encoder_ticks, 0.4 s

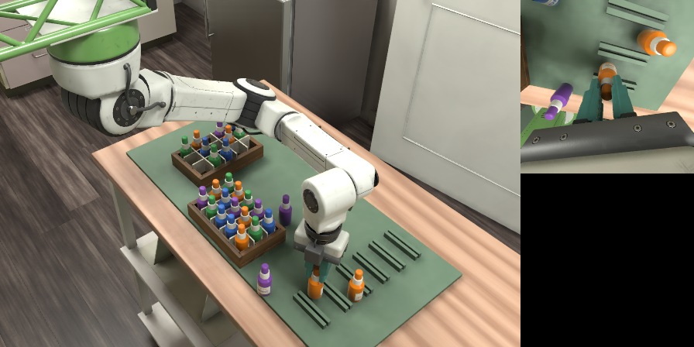R joints -13 62 95 111 -62 -96 57, 580 -286 99, 0 0 -100, 42 -91 0, 18. Torso joints 605. Base. Camera 62 -747 992, 46 58 -67, 78 -62 0
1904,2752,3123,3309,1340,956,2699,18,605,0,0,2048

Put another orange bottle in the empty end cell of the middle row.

1819,2863,3096,3436,1215,935,2519,0,606,0,0,2048
